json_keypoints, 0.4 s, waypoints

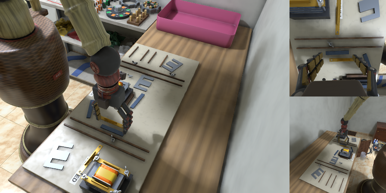R 595 -153 57, 0 0 -100, -100 -2 0, 106. Base. Camera 875 -547 692, -26 64 -72, 91 41 4
{"arm": {"points": [594.5, -153.2, 176.6, 657.5, -151.7, 56.7, 531.9, -154.1, 56.5]}, "base": [0.0, 0.0, 0.000]}

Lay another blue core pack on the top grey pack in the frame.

{"arm": {"points": [595.6, -150.6, 150.2, 658.5, -149.1, 30.3, 533.0, -151.7, 30.1]}}
